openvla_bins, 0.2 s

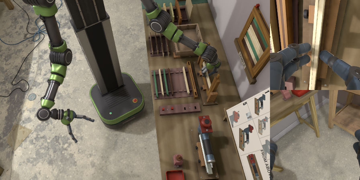R -298 232 1283, 71 67 22, -60 74 -30, 126, tips 0 -75 146, 12 74 147, -12 74 147. L 492 -106 1509, -6 49 87, 100 -2 8, 14, tips 0 16 145, 12 -15 146, -12 -15 147. Base. Camera 1395, -7 -49 -87

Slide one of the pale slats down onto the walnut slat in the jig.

128 128 128 128 128 128 255 128 128 128 128 128 128 128 128 128 128 127 126 128 128 128 33 128 128 128 128 128 128 128 127 128 128 128 128
